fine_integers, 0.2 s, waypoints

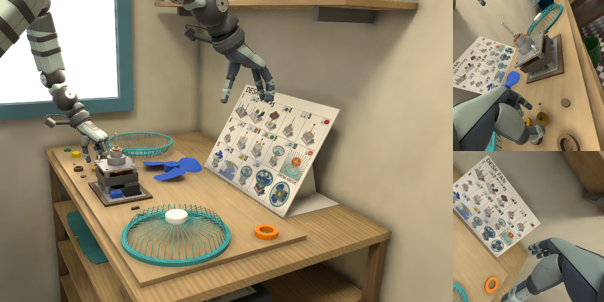R 620 -261 312, 0 0 -100, 100 0 0, 81, tips 13 -10 103, 18 89 104, 3 90 105, -11 90 102. L 428 235 47, 0 0 -100, -71 71 -1, 21, tips 13 -16 104, 13 -63 105, 5 -37 63, -8 -34 56. Base. Camera 124 -1003 469, 50 81 -30, 86 -51 4
62033,-26140,31180,-22199,-22207,7,8060,1253,-1035,10329,1775,8899,10427,330,8963,10528,-1055,8990,10218,42780,23458,4724,-11981,29010,-66,2119,1252,-1572,10402,1277,-6251,10503,510,-3650,6258,-837,-3392,5566,0,0,0

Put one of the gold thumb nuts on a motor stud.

62042,-26097,31183,-22200,-22213,-7,8060,1251,-1033,10330,1776,8897,10428,329,8961,10529,-1056,8988,10219,42722,23483,2606,-11994,29013,-68,2132,1259,-1497,10449,1257,-6278,10531,504,-3634,6217,-837,-3323,5510,1,33,-1
